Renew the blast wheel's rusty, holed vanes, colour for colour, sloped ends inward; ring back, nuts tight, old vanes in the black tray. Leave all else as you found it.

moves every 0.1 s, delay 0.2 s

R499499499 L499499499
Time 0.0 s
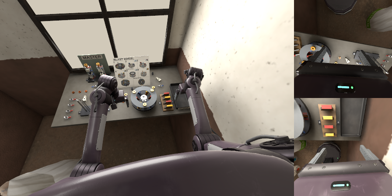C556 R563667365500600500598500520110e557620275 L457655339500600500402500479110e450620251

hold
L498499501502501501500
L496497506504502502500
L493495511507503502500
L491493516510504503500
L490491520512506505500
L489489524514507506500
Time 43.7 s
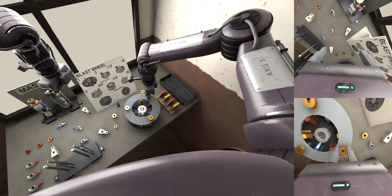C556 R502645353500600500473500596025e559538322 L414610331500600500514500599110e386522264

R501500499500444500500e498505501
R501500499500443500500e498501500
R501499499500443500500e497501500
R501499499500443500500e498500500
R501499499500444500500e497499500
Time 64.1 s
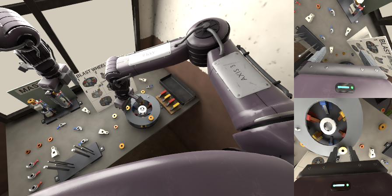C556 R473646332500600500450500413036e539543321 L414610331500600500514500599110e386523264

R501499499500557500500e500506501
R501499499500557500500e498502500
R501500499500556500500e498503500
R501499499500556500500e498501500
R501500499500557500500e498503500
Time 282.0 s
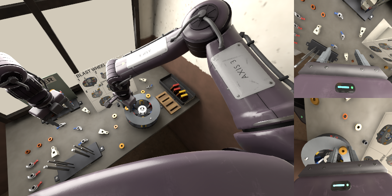C556 R473646332500600500409500541036e534533318 L406627311500600500541500591078e375531248

R502499499500445500500e499502500
R501500499500445501500e497501499
R501499499500445501500e497500499
R501499499500445500500e498502500
R501499499501446500500e498502500
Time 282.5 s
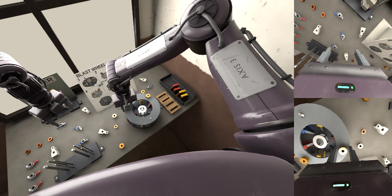C556 R473646332500600500419500441036e533531318 L406626311500600500541500591078e375531248

R501500499500446501500e499501500
R502500500500445500500e498499499
R502499500500445500500e498502500
R501499499500445500500e500504501
R501499499500445500500e500504501
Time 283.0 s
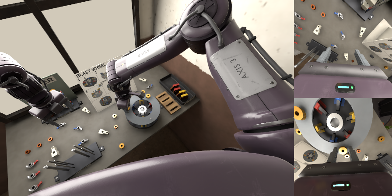C556 R473646332500600500510500401036e533531318 L406627311500600500541500591078e375531248

R501500499500445500500e498502500
R501499499500445500500e497500499
R501499499500449500500
R501499499500469500500
R501499499500490500500
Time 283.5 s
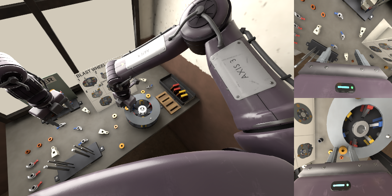C556 R473646332500600500590500457036e532531317 L406626311500600500541500591078e375531248

hold
hold
R502499499500500501500
hold
R501499499500500500464
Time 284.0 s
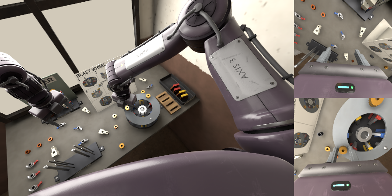C556 R473646332500600500594500466036e532530317 L406626311500600500541500591078e376531248

hold
hold
hold
hold
hold
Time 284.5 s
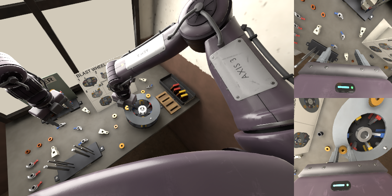C556 R473646332500600500594500466026e532530317 L406626311500600500541500591078e376531248

R501500500500513500500
R501500500500536500500
R501500500500552500500
R502500500500556500500
R502500499500548500500
R502500499500533500500
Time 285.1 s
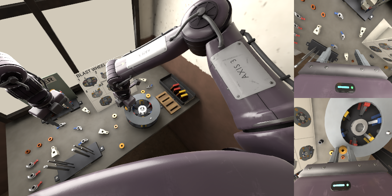C556 R473646332500600500560500420026e535536320 L406626311500600500541500591078e376531248

R502500499500522500500
R502500499500519500500
R502500499500519500500
R502500499500519500500
R502500499500519500500
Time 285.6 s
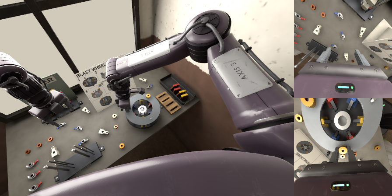C556 R473646332500600500513500401026e538540321 L406626311500600500541500591078e376531248

R502500499500518500500
R502500498500518500500
R502500498500519500500
R502500498500519500500
R502500498500518500500
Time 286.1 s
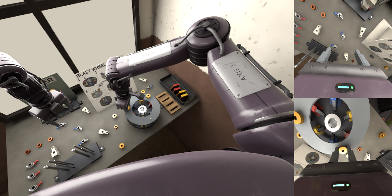C556 R473646332500600500473500404026e539544321 L406626311500600500541500591078e376531248

R502500498500527500500
R502500498500542500500
R502500498500553500500
R502500498500556500500e499506500 Le501500503
R502500498500557500500e497499500
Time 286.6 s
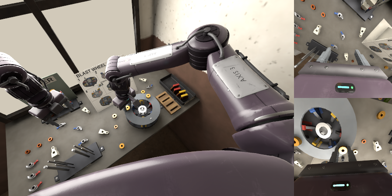C556 R473646332500600500431500428026e541548322 L406626311500600500541500591078e376531248

R501500497500557500500e497501500
R501500497500556500500e497501500
R501500497500556500500e497503500
R501500497500548500500e497500500
R501500498500533500500e496497500
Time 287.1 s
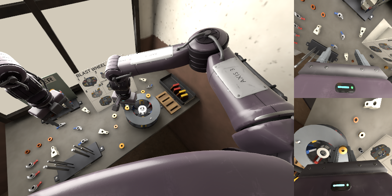C556 R473646332500600500407500537026e541549322 L406626311500600500541500591078e375531248

R500500498500522500500
R500500498500519500500
R500500498500518501500
R500500498500518501500e498499500 Le501501503
R500500498500527500500e497497499 Le501500503
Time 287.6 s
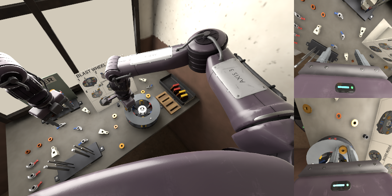C556 R473647333500600500441500581026e541550322 L406627311500600500541500591078e375531248

R500500498500542500500e496499500
R500500498500553501500e498502500 Le501500503
R500500498500556501500e498501500 Le501500503
R500500498500548501500
R500500499500534500500e498503500 Le501500503
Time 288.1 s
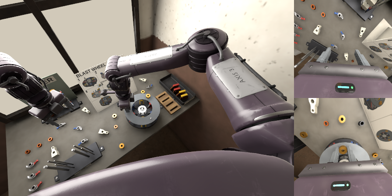C556 R473646332500600500511500599026e541549322 L406626311500600500541500591078e375531248

R502499499500484500500e497495500
hold
hold
R502499499500499500500
hold
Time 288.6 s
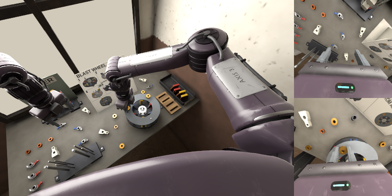C556 R473647332500600500524500597025e541549322 L406627311500600500541500591078e376531248

R502499499500508500500
R502499499500522500500e498503500 Le501500502
R502499498500534500500e498501500
R502499498500541500500e497501499 Le501501503
R501498498500540500500e497500500
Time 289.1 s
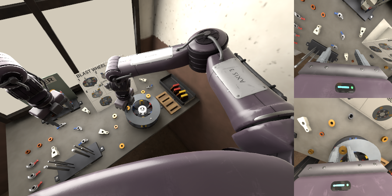C556 R473646332500600500550500587025e541549322 L406627311500600500541500591078e376531248

R500498499500534500500
R500498499500523500500
hold
hold
hold
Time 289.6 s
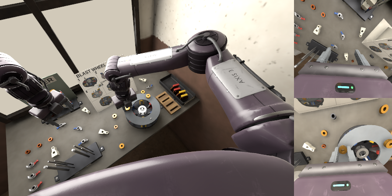C556 R473647332500600500585500552026e541550322 L406627311500600500541500591078e375531248

hold
hold
hold
hold
R501498499500500500517
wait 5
R501491499
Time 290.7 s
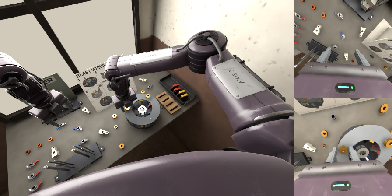C556 R473646332500600500586500552042e541550322 L406627311500600500541500591078e375531248

R501475498500498500500e499477499
R501469492500487500500e499468498
R500476483500470500500e498475497
R498487477500459500500e496483497
R498495475500455500500e492486496
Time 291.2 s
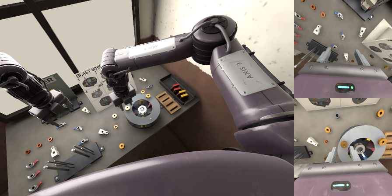C556 R473635329500600500572500570042e541540321 L406626311500600500541500591078e375531248

R498499475499454500500e492488496
R498500475499454500500e492489496
R498499475500453500500e490492496
R498499475500453500500e490493496
R498500474500454500500
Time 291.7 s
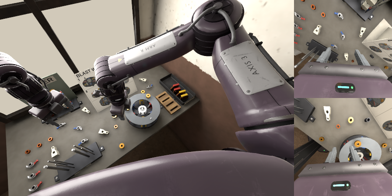C556 R471634315500600500491500600042e538533319 L406627311500600500541500591078e375531248

R498499475500454500500
R498499475500453500500
R498499475499453500500
R498499475499454500500e485487490
R498499475500454501500e486485489
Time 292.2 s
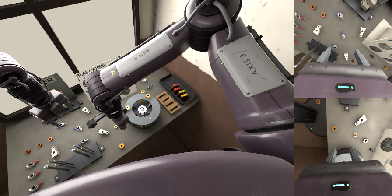C556 R469635302501600500416501555042e531527316 L406627311500600500541500591078e375531249

R498501475500453501500e485488489
R498504475500453500500e483491489
R499514479500462500500e481500491
R499530488500478500500e482516497
R500540495499490500500e489535507
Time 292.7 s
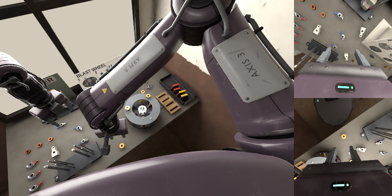C556 R467638289500600500403501474042e522522310 L406627311500600500541500591078e376531249

R501542498e496550513
R502538500e501551512
R502531499e502542507
R502521498e501526503
Re502512502
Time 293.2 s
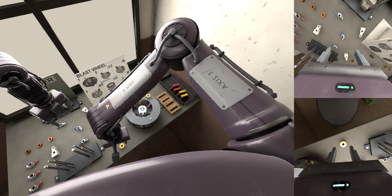C556 R467657288501600499406500465042e520540314 L406627311500600500541500591078e376531249

R501501499
hold
hold
hold
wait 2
R502500500
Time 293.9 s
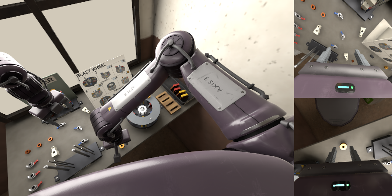C556 R467661288500600500406500466042e520548315 L406626311500600500541500591078e376531249

hold
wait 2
R500507499e500512500
R499515499e500522500
R500517499e502524500
R500514500501500501500e504524500
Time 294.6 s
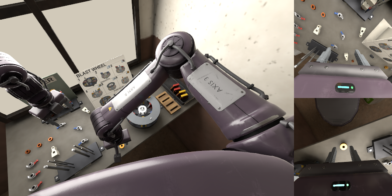C556 R467663288501600499406500465042e521552315 L406626311500600500541500591078e376531249

R501508500e503514500
Re501505500
R501499499
hold
R501499499500500500460
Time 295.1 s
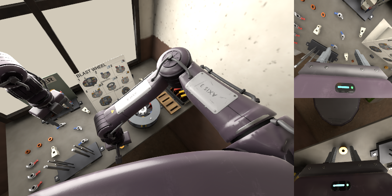C556 R467669288500600500406500466042e522559316 L406626311500600500541500591078e376531249

R501499499500500500460
R501499499500500500460
hold
R501500500500500500460
hold
R501497499
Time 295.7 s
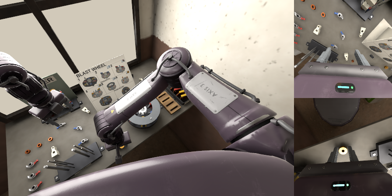C556 R467668288500600500406500466026e522559316 L406626311500600500541500591078e376531249

R501484499
R501467500
R501453500
R502445499500499500500
R506446502500492500500
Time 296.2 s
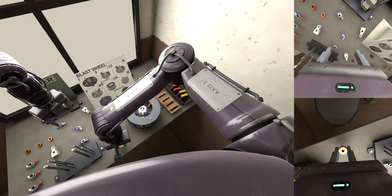C556 R467661288500600500406500466025e524554317 L406626311500600500541500591078e376531249

R511453507500482499500
R518472513500469499500
R524490518499459500500e525477504
R527499519499455500500
R527500519500454500500
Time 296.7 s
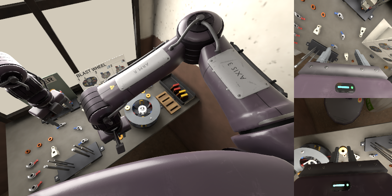C556 R471637291500600501419501441025e532538319 L406626311500600500541500591078e376531249

R526499519500454500500
R526499519500454500500
R526500519500454500500
R526500519500454500500e522483497
R527499519500454500500e520482495
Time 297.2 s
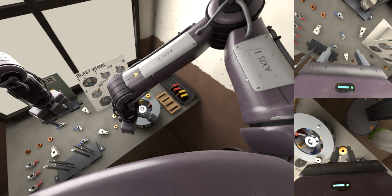C556 R487636303500600500502500400025e549527320 L406627311500600500541500591078e375531249

R527499519500454500500e519484494
R526499519500454500500e518486494
R524500518500456500500
R519506514500467500500e513501500
R513512508500479500500e509513505
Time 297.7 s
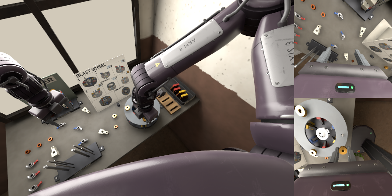C556 R501636314500600500578500437025e559518316 L406626311500600500541500591078e375531248

R507514503500489499500e503514506
R503513501e497511505
R501507499
hold
R501500498500500501500
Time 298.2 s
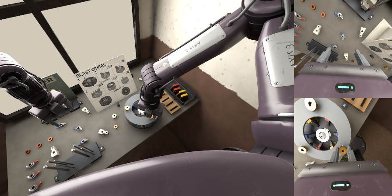C556 R505642318501600500592499461025e561523318 L405627311500600500541500591078e375531248

R501500499
hold
hold
R501500500
R501502500
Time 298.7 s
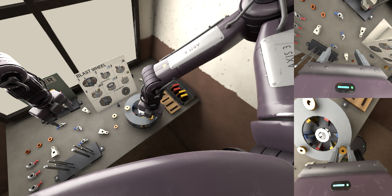C556 R505643318500600500592500461025e561524318 L405627311500600500541500591078e375531248

R502503499
R502503499
R501503499
R501503499
hold
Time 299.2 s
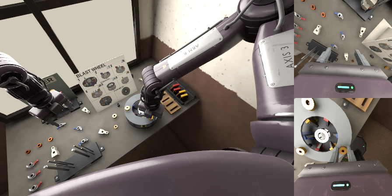C556 R505645318500600500592500461025e561525319 L406627311500600500541500591078e375531248

hold
R501500498500524500500e509516504
R501500499500548500500
R501500499500556500500
R501500499500557500500
